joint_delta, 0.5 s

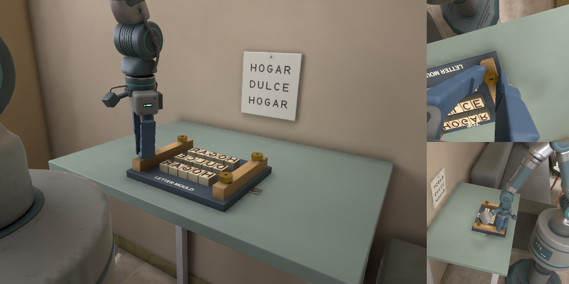R joints 36 23 135 9 20 33, 351 -215 57, 7 2 -100, 97 21 7, 26. Torso joints 151. Base. Camera -348 -220 311, 92 -22 -32, -22 -97 2

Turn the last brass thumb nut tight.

R497499503458486835489 B500500500
